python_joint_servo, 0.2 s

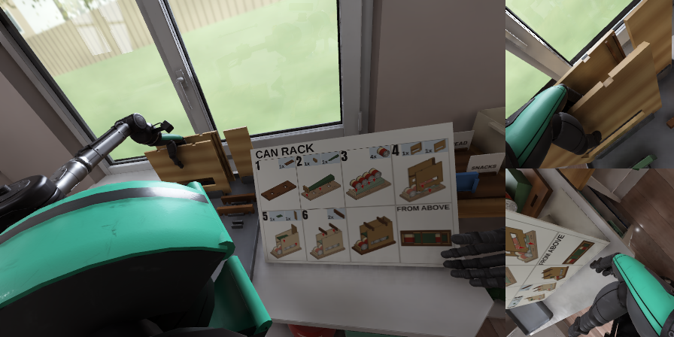R joints 71 -2 -47 59 79 -91 76, 498 165 121, -74 64 -21, 36 12 -92, 96, tips 15 -12 123, 21 106 124, 4 106 125, -13 107 122, -28 104 102. L joints 107 129 -89 71 97 -56 -13, 166 823 183, -1 -1 -100, -69 -72 1, 24, tips 15 -26 124, 21 -64 126, 4 -66 125, -13 -65 121, -27 -69 109. Torso joints 129. Base. Head 63 27. Camera 168 82 520, 26 80 -54, 86 -45 -25
right.servo_j([1.236, -0.044, -0.828, 1.024, 1.381, -1.597, 1.329])
right.gripper.move(0.096)
right.move_thumb(0.015, -0.012, 0.123)
right.move_index(0.021, 0.106, 0.124)
right.move_middle(0.004, 0.106, 0.125)
right.move_ring(-0.013, 0.107, 0.122)
right.move_little(-0.028, 0.104, 0.102)
left.servo_j([1.860, 2.247, -1.545, 1.248, 1.700, -0.972, -0.233])
left.gripper.move(0.024)
left.move_thumb(0.015, -0.026, 0.124)
left.move_index(0.021, -0.064, 0.126)
left.move_middle(0.004, -0.066, 0.125)
left.move_ring(-0.013, -0.065, 0.121)
left.move_little(-0.027, -0.069, 0.109)
torso.move(0.129)
base.move(0.000, 0.000, 0.000)
head.move(1.106, 0.463)

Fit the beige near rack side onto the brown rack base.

left.servo_j([1.874, 2.251, -1.582, 1.255, 1.700, -0.943, -0.234])
left.gripper.move(0.016)
left.move_thumb(0.015, -0.030, 0.124)
left.move_index(0.021, -0.058, 0.126)
left.move_middle(0.004, -0.062, 0.125)
left.move_ring(-0.013, -0.060, 0.121)
left.move_little(-0.027, -0.064, 0.109)
